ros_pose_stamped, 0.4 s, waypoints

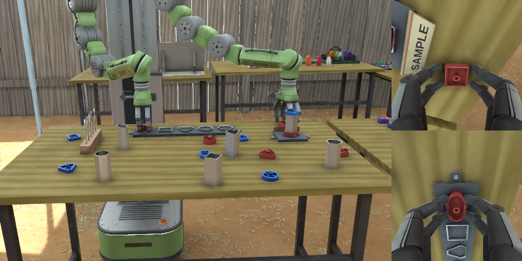R 437 94 32, 0 1 -100, -100 -1 0, 25, tips 19 -21 146, 18 20 146, -18 21 146, -18 -22 146. L 386 680 22, 0 0 -100, -93 -37 0, 56, tips 18 36 146, 18 -36 147, -18 -36 147, -18 36 147. Base. Camera 1885 261 478, -95 2 -31, 3 100 -2
right_pose: {position: {x: 0.4366, y: 0.0941, z: 0.0318}, orientation: {x: -0.709, y: 0.705, z: 0.003, w: 0.001}}
right_gripper: {position: 0.0247}
right_thumb: {thumb_x: 0.0189, thumb_y: -0.0208, thumb_z: 0.1457}
right_index: {index_x: 0.0184, index_y: 0.0199, index_z: 0.1459}
right_middle: {middle_x: -0.0184, middle_y: 0.0207, middle_z: 0.1462}
right_ring: {ring_x: -0.0184, ring_y: -0.0220, ring_z: 0.1460}
left_pose: {position: {x: 0.3856, y: 0.6796, z: 0.0222}, orientation: {x: 0.828, y: -0.561, z: 0.001, w: 0.002}}
left_gripper: {position: 0.0557}
left_thumb: {thumb_x: 0.0184, thumb_y: 0.0360, thumb_z: 0.1465}
left_index: {index_x: 0.0184, index_y: -0.0357, index_z: 0.1470}
left_middle: {middle_x: -0.0184, middle_y: -0.0357, middle_z: 0.1470}
left_ring: {ring_x: -0.0184, ring_y: 0.0357, ring_z: 0.1470}
base: {forward: 0.0000, left: 0.0000, turn_left: 0.000}

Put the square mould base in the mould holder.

right_pose: {position: {x: 0.4365, y: 0.0932, z: 0.0310}, orientation: {x: -0.709, y: 0.705, z: 0.003, w: 0.000}}
right_gripper: {position: 0.0113}
right_thumb: {thumb_x: 0.0190, thumb_y: -0.0217, thumb_z: 0.1456}
right_index: {index_x: 0.0184, index_y: 0.0188, index_z: 0.1459}
right_middle: {middle_x: -0.0184, middle_y: 0.0196, middle_z: 0.1461}
right_ring: {ring_x: -0.0184, ring_y: -0.0210, ring_z: 0.1460}
left_pose: {position: {x: 0.3858, y: 0.6794, z: 0.0217}, orientation: {x: 0.829, y: -0.560, z: 0.000, w: 0.003}}
left_gripper: {position: 0.0459}
left_thumb: {thumb_x: 0.0184, thumb_y: 0.0310, thumb_z: 0.1465}
left_index: {index_x: 0.0184, index_y: -0.0307, index_z: 0.1470}
left_middle: {middle_x: -0.0184, middle_y: -0.0307, middle_z: 0.1470}
left_ring: {ring_x: -0.0184, ring_y: 0.0307, ring_z: 0.1470}
base: {forward: 0.0001, left: -0.0001, turn_left: 0.000}
